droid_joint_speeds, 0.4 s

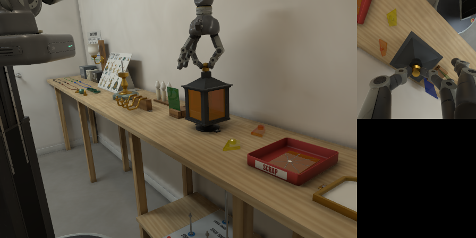R joints -66 72 -76 88 44 93 154, 625 238 265, -1 0 -100, -94 33 1, 16, tips 0 -22 175, 30 94 176, 0 17 177, -30 94 177. Torso joints 922. Base. Camera 566 -871 382, -5 96 -29, 100 3 -6

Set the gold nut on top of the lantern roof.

[0.00, 0.00, 0.00, 0.00, 0.00, 0.00, 0.00, 0.97, 0.000, -0.062, 0.030, 0.000, 0.000, 0.000, 0.000, 0.089, 0.049, 0.000, 0.000, 0.000, 0.000, 0.000, 0.000, 0.000]
